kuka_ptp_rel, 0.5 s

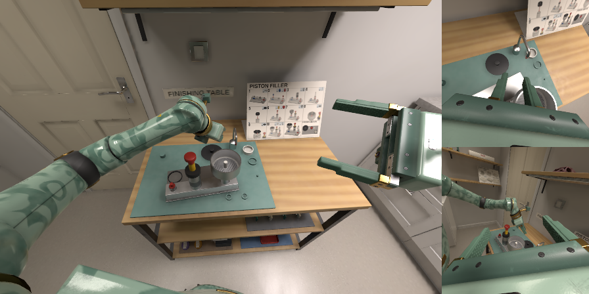R joints 22 48 -1 136 -90 60 -64, 377 -134 445, 30 95 -7, 89 -25 39, 110. L joints 59 32 -56 106 69 -97 -109, 561 125 229, 57 -17 -81, -28 -96 0, 32. Torso joints 388. Base. Camera 128 16 626, 69 14 -71, 20 -98 0

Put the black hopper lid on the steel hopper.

L: PTP_REL {A1 4.22, A2 -10.42, A3 -1.00, A4 -35.31, A5 2.28, A6 8.93, A7 -18.00}
L: GRIP(42.6)
